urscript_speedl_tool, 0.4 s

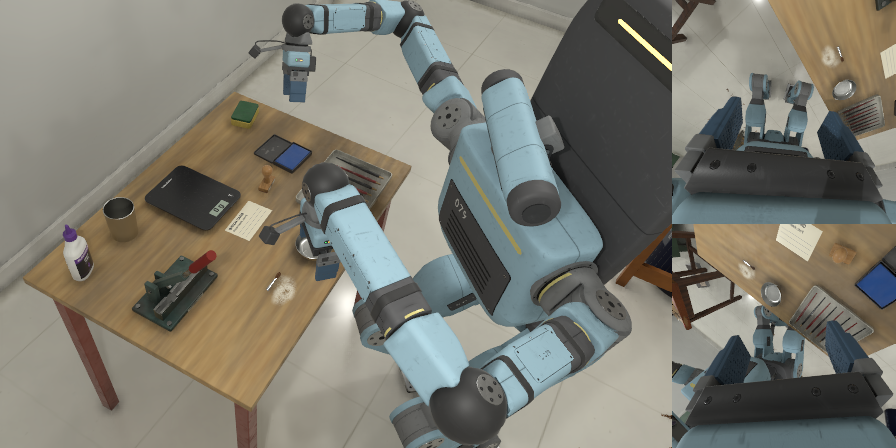R -18 901 1213, 0 88 -47, -18 46 87, 94. L 49 859 683, 0 100 0, -30 0 95, 94. Camera 1238, 7 75 66, 100 -10 0

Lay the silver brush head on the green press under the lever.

speedl(in_tool([0.021, -0.091, 0.111, 0.18, -0.15, -0.36]), a=5) # right
rq_move(0) # right
speedl(in_tool([0.000, 0.000, 0.000, 0.00, 0.00, 0.00]), a=5) # left
rq_move(0) # left
